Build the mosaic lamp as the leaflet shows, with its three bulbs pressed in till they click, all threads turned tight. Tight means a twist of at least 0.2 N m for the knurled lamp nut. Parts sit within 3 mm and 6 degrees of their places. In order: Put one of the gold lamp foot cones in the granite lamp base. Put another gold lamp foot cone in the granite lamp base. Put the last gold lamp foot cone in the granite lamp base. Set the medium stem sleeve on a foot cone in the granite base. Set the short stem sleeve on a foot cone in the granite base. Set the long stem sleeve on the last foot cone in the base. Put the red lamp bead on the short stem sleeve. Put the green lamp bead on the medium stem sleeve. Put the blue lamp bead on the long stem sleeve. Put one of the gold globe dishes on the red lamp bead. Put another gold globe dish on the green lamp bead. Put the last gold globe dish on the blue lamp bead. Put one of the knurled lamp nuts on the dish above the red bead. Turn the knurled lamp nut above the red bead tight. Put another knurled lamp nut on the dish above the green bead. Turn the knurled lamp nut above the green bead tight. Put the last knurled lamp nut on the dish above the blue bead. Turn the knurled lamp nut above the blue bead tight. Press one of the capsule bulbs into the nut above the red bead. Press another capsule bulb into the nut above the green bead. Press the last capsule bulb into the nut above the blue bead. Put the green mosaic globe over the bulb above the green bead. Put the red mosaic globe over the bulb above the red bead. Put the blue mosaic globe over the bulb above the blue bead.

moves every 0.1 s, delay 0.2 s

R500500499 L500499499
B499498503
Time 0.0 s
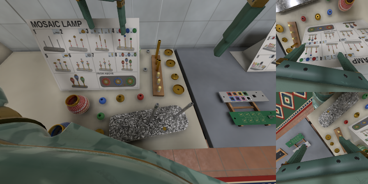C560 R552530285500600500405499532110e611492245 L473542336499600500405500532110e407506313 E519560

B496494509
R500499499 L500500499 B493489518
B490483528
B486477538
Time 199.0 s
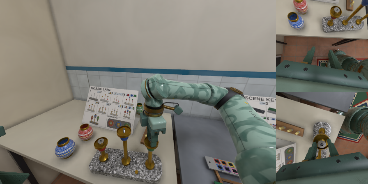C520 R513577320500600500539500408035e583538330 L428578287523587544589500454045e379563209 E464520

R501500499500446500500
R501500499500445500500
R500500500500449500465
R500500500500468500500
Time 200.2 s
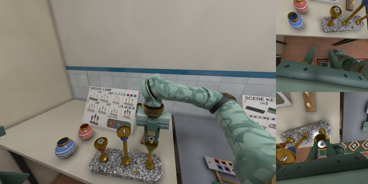C520 R513577320500600500592500461026e582541331 L428578287523587544589500454045e379563209 E464520

R501500499500555500500
R501500499500554500500
R501500499500554500500
R501500499500555500500
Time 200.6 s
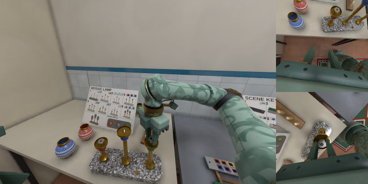C520 R513577320500600500535500406026e584536329 L428578287523587544589500454045e379563209 E464520

R501500499500555500500
R501499499500555500500
R501499499500555500500
R501499499500554499500
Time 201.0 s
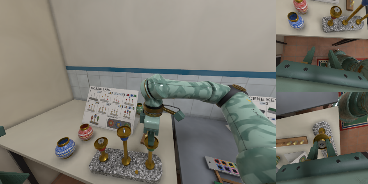C520 R513577320499600500456500410026e585532328 L428578287523587544589500454045e379563209 E464520

R501499499500555499500
R501499499500555500500
R501499499501555500500
R501499499500555499500
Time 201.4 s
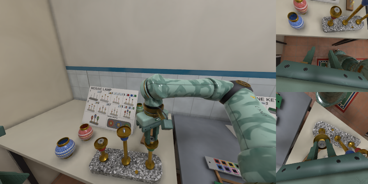C520 R513577320500600500405500470026e585528326 L428578287523587544589500454045e379563209 E464520

R501499498500551500500
R501499499500532500500
hold
hold
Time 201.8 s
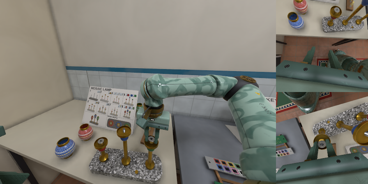C520 R513577320500600500410500544026e586524325 L428578287523587544589500454045e379563209 E464520

hold
R500499499500500500510
R500499499500500500509
hold
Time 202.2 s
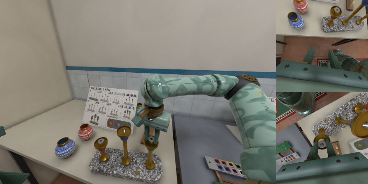C520 R513577320500600500412500548028e586524325 L428578287523587544589500454045e379563209 E464520

hold
R501499499500488500500
R501499499500466500500
R500499499500450500500
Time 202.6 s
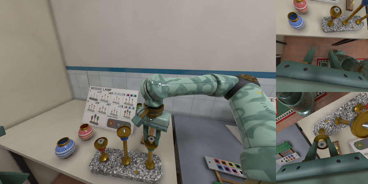C520 R513577320500600500411500546035e586524325 L428578287523587544589500454045e379563209 E464520

R500500500500445500500
R500500500500445500500
R501500500500445500500
R500499500500445500500
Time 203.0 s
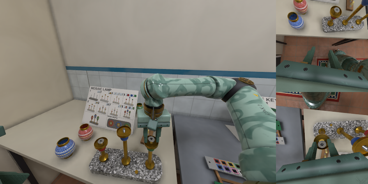C520 R513577320500600500403500477035e585529327 L428578287523587544589500454045e379563209 E464520

R500499499500445500500
R500500499500445499500
R500500499500445499500
R500500500500446500500
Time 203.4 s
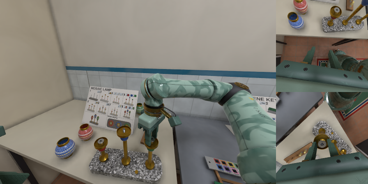C520 R513577320500600500450500413035e584533328 L428578287523587544589500454045e379563209 E464520

R500500500500446500500
R501500499500445500500
R500499499500445500500
R500499499500445500500
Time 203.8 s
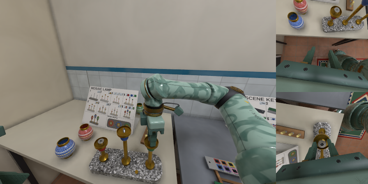C520 R513577320500600500528500404035e583537329 L428578287523587544589500454045e379563209 E464520

R500500499500445500500
R501500499500445500500
R501500500500446500500
R500500500500458500465
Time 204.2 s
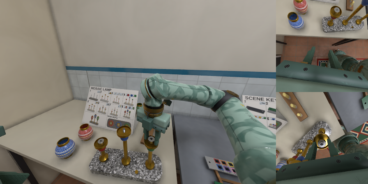C520 R513577320500600500590500456035e582541331 L428578287523587544589500454045e379563209 E464520

R500500500500479500500
hold
hold
R500499499500512500500
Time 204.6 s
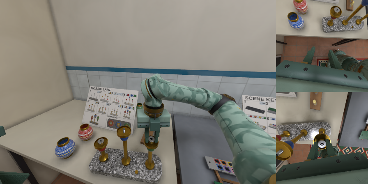C520 R513577320500600500600500503025e581544331 L428578287523587544589500454045e379563209 E464520

R500499499500534500500
R500499500500550500500
R501499500500554500500
R501499500501555500500
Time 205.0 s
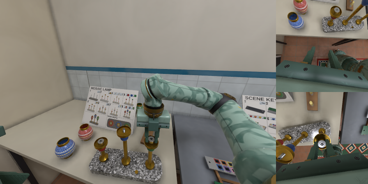C520 R513577320500600500596500471024e582541330 L428578287523587544589500454045e379563209 E464520

R501499500500555500500
R501499500500555500500
R501499499500555500500
R501499499500555500500
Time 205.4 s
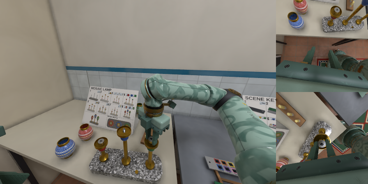C520 R513577320500600500545500410024e584536329 L428578287523587544589500454045e379563209 E464520

R501499499500555500500
R501499499500554500500
R501499499500554499500
R501499499500555499500
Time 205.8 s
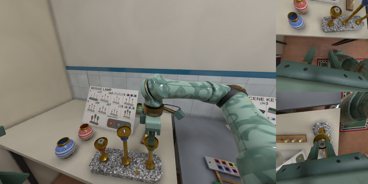C520 R513577320499600500466500406024e585532328 L428578287523587544589500454045e379563209 E464520

R501499499500555500500
R501499499500555500500
R501499499500555500500
R501499498500554500500
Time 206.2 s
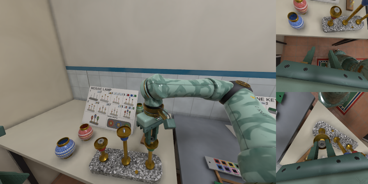C520 R513577320500600500408500461024e585528326 L428578287523587544589500454045e379563209 E464520

R501499498500555500500
R501499498500543500500
R501499498500521499500
hold
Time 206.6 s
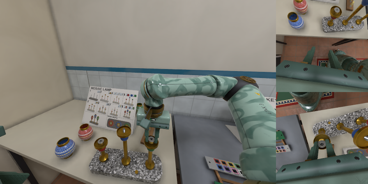C520 R513577320499600500408499538024e586524325 L428578287523587544589500454045e379563209 E464520

R501499499500500500500
R501499499500500500500
hold
hold
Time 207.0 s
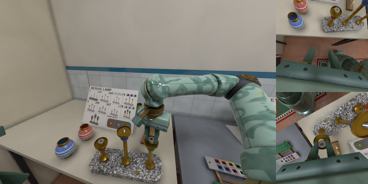C520 R513577320500600500412500548024e586524325 L428578287523587544589500454045e379563209 E464520

R500499498500499500511
hold
hold
R501500500
R501500500500488499500
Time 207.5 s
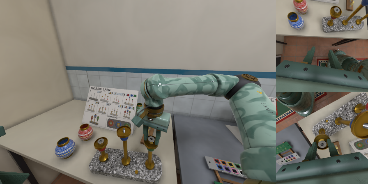C520 R513577320500600500412500548035e586524325 L428578287523587544589500454045e379563209 E464520

R500499500500468500500
R500499500500452500500
R500499500500447500500
R500499499500447500500
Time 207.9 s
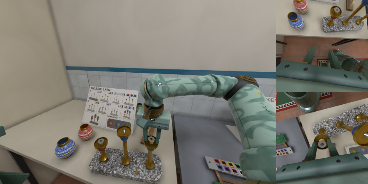C520 R513577320500600500400500509035e585526326 L428578287523587544589500454045e379563209 E464520

R500500499500447500500
R501500499500447500500
R501500500500447499500
R500499500500447499500
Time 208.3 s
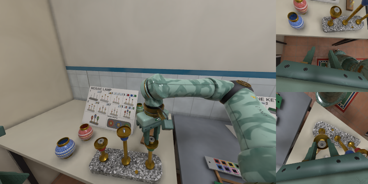C520 R513577320500600500424500435035e585530327 L428578287523587544589500454045e379563209 E464520

R499499499500447500500
R500500499500448500500
R501500500500447500500
R500500500500447500500
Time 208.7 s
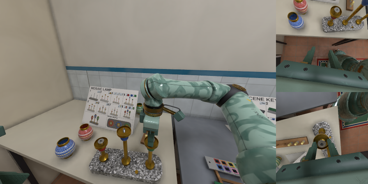C520 R513577320500600500492500400035e584534329 L428578287523587544589500454045e379563209 E464520

R500500499500447500500
R500499499500448500500
R500499499500448500500
R500500499500458500465
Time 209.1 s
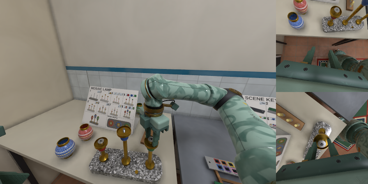C520 R513577320500600500564500423035e583538330 L428578287523587544589500454045e379563209 E464520

R500500500500480500500
hold
R501500500500500500500
R501500500500512500500
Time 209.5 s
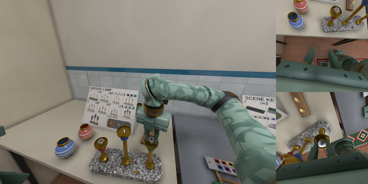C520 R513577320500600500588500453024e582541330 L428578287523587544589500454045e379563209 E464520

R501500500500533500500
R501500500500548499500
R501500500500552499500
R501500500500553500500
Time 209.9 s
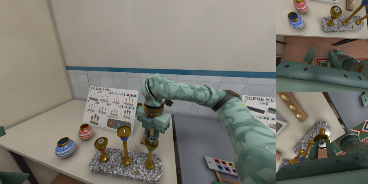C520 R513577320500600500562500422024e583538330 L428578287523587544589500454045e379563209 E464520

R501500500500554500500
R501500499500554500500
R501500499500554500500
R501500499500553500500
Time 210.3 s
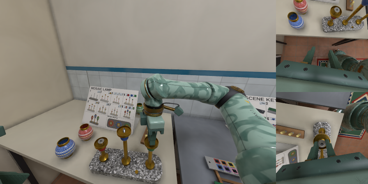C520 R513577320499600500489500401024e584534329 L428578287523587544589500454045e379563209 E464520

R501500499500553499500
R501500499500553500500
R501500499500553500500
R501500499500553500500
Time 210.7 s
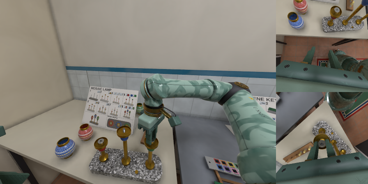C520 R513577320500600500422500438024e585530327 L428578287523587544589500454045e379563209 E464520

R501500499500553500500
R501500499500553500500
R501500498500553500500
R501500498500541500500
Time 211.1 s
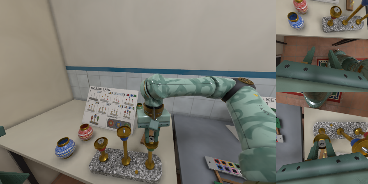C520 R513577320500600500401500512024e585526326 L428578287523587544589500454045e379563209 E464520

R501500498500521500500
hold
hold
R500500499500499500511
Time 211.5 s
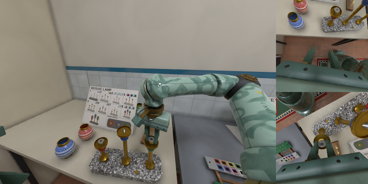C520 R513577320500600500412500548024e586524325 L428578287523587544589500454045e379563209 E464520

hold
hold
R501499499500500500500
R501499499500497500500
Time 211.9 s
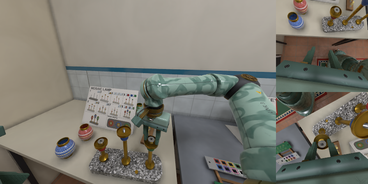C520 R513577320500600500412500547035e585524325 L428578287523587544589500454045e379563209 E464520

R500499499500478500500
R500499500500458500500
R500499500500448500500
R500500500500447500500
R500500499500448500500
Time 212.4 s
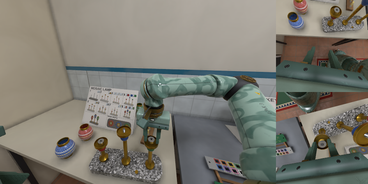C520 R513577320500600500400500508035e585527326 L428578287523587544589500454045e379563209 E464520

R500500499500447500500
R500499500500447500500
R500499500500447499500
R500500499500447499500
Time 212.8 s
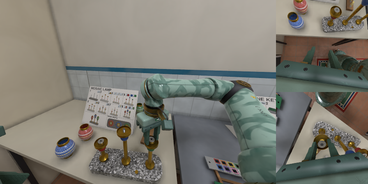C520 R513577320500600500424500435035e585531327 L428578287523587544589500454045e379563209 E464520

R500500499500447500500
R501500500500447500500
R501500500500448500500
R500500499500447500500
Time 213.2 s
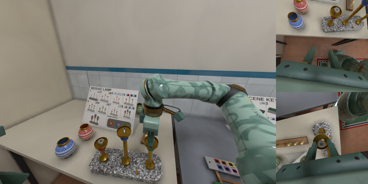C520 R513577320500600500491500400035e584535329 L428578287523587544589500454045e379563209 E464520

R500499499500447499500
R500499499500447499500
R500500499500451500465
R500500500500469500500
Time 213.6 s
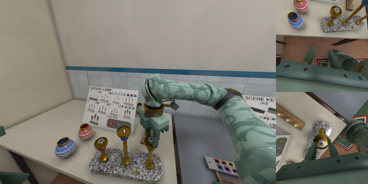C520 R513576320500600500564500424035e583539330 L428578287523587544589500454045e379563209 E464520

R500500500500489500500
hold
R501500500500504500500
R501500500500522500500
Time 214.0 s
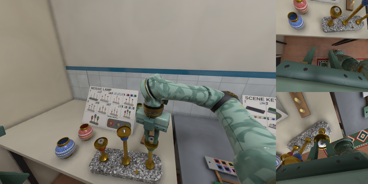C520 R513577320500600500588500453024e582541331 L428578287523587544589500454045e379563209 E464520

R501500500500542500500
R501500500500551500500
R501500500500553500500
R501500500500554500500
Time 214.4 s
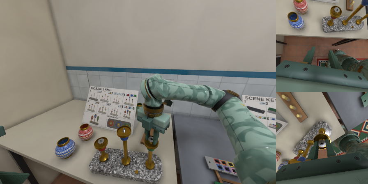C520 R513577320500600500562500422024e583538330 L428578287523587544589500454045e379563209 E464520

R501500499500554500500
R501500499500553500500
R501500499500553500500
R502500499500553500500
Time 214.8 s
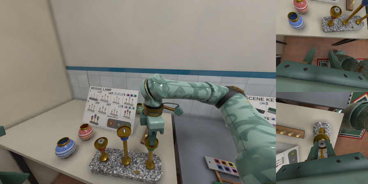C520 R513577320500600500488500401024e584534328 L428578287523587544589500454045e379563209 E464520

R502500499500554500500
R502500499500553500500
R501500499500553500500
R501500498500554499500
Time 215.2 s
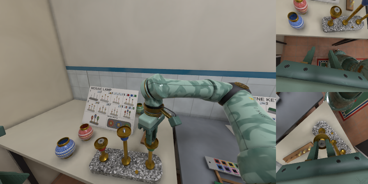C520 R513577320499600500422500438024e585530327 L428578287523587544589500454045e379563209 E464520

R501500498500553500500
R501500498500553500500
R501500498500550500500
R501500498500532500500
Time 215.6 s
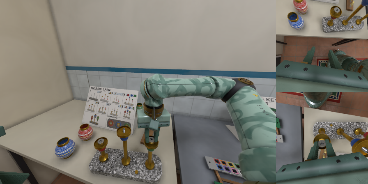C520 R513577320500600500401500511024e586526325 L428578287523587544589500454045e379563209 E464520

hold
hold
hold
R500500498500500500511
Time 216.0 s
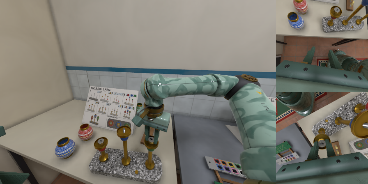C520 R513577320500600500412500547024e586524325 L428578287523587544589500454045e379563209 E464520

hold
hold
hold
R501499500500488500500
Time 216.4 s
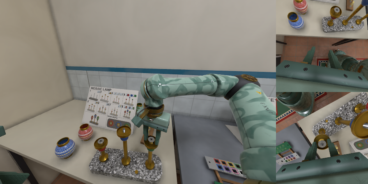C520 R513577320500600500412500548035e586524325 L428578287523587544589500454045e379563209 E464520

R501499500500467500500
R500499500500453500500
R500499499500448500500
R500499499500447500500
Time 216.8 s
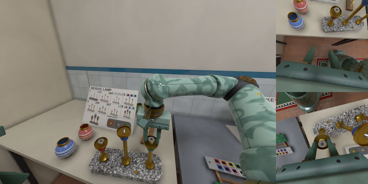C520 R513577320500600500400500509035e585526326 L428578287523587544589500454045e379563209 E464520

R500500499500447499500
R500500500500447499500
R500500500500447500500
R500500500500447500500
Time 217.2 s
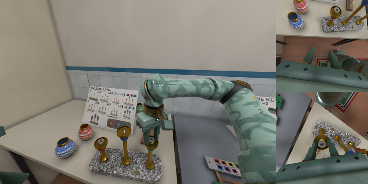C520 R513577320500600500424500436035e585530327 L428578287523587544589500454045e379563209 E464520

R500499499500447500500
R500499499500447500500
R500500499500447500500
R500500499500448499500
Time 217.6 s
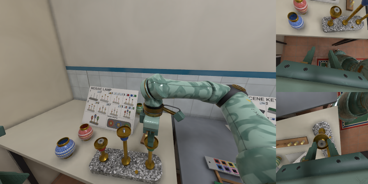C520 R513576320500600500492500400035e584535329 L428578287523587544589500454045e379563209 E464520

R500500499500447499500
R500500500500447500500
R501500500500447500500
R501499499500460500465
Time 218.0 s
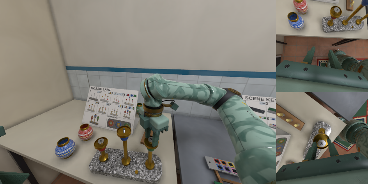C520 R513577320500600500565500424035e583539330 L428578287523587544589500454045e379563209 E464520

R500499499500480500500
hold
hold
R500500499500513500500
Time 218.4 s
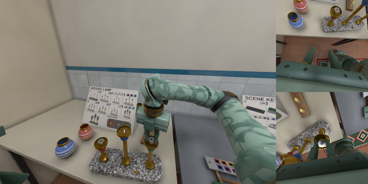C520 R513577320500600500588500453024e582541330 L428578287523587544589500454045e379563209 E464520

R500500499500533500500
R501500500500548500500
R501500500500552500500
R501500499500553500500
